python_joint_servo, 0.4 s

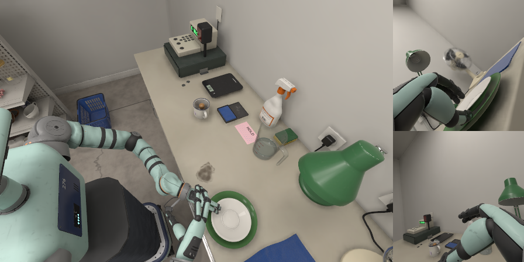R joints 26 55 13 134 106 -57 67, 400 -159 310, 3 93 -38, 89 14 43, 81, tips 13 -10 103, 18 89 104, 3 90 105. L joints 50 14 -59 96 -6 -41 71, 497 -164 39, 51 -51 -70, -49 49 -72, 23, tips 13 -20 104, 18 -55 105, 3 -56 105. Torso joints 253. Camera 395 -272 757, 21 54 -82, 92 -39 -2
right.servo_j([0.458, 0.960, 0.226, 2.343, 1.849, -0.990, 1.175])
right.gripper.move(0.081)
right.move_thumb(0.013, -0.010, 0.103)
right.move_index(0.018, 0.089, 0.104)
right.move_middle(0.003, 0.090, 0.105)
left.servo_j([0.875, 0.253, -1.034, 1.667, -0.106, -0.708, 1.241])
left.gripper.move(0.023)
left.move_thumb(0.013, -0.020, 0.104)
left.move_index(0.018, -0.055, 0.105)
left.move_middle(0.003, -0.056, 0.105)
torso.move(0.253)

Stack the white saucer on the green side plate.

right.servo_j([0.458, 0.961, 0.227, 2.342, 1.852, -0.991, 1.174])
left.servo_j([0.872, 0.343, -0.999, 1.908, 0.024, -0.868, 1.220])
left.gripper.move(0.022)
left.move_thumb(0.012, -0.022, 0.105)
left.move_middle(0.003, -0.055, 0.105)
